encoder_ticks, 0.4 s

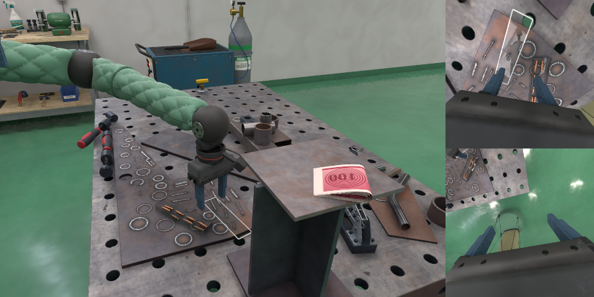R joints 91 64 -59 126 111 -115 67, 555 -323 496, 0 0 -100, 0 -100 0, 110. L joints 76 17 -88 79 78 -85 -6, 859 -56 76, -1 0 -100, -92 -38 1, 60. Torso joints 659. Camera 675 -659 564, 29 83 -48, 94 -34 0
3088,2777,1379,3481,3306,736,2807,110,2918,2246,1050,2946,2932,1076,1982,60,659

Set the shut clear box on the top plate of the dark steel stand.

3089,2776,1380,3483,3307,736,2809,110,2920,2209,1042,2861,2932,1092,1842,60,660
